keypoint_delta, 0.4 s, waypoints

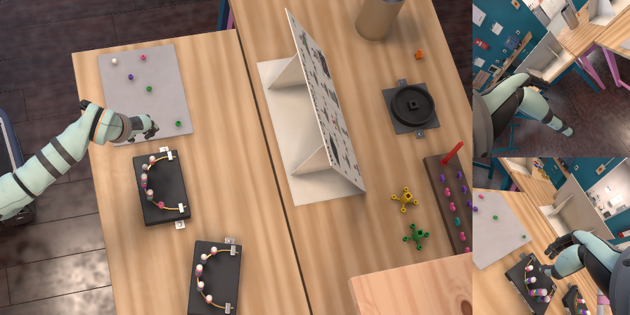R -66 1690 736, 0 100 0, 90 0 44, 21, tips 13 22 104, 20 56 105, 6 56 105. L -309 1559 1346, 0 100 0, -94 0 -34, 81, tips 13 10 103, 18 -89 104, 3 -90 105. Base. Camera 1874, 9 92 38, 100 -9 0

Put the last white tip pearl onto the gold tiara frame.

R463541631495500498501501506t500499500i500500500m500500500 L499500500501500500501500500
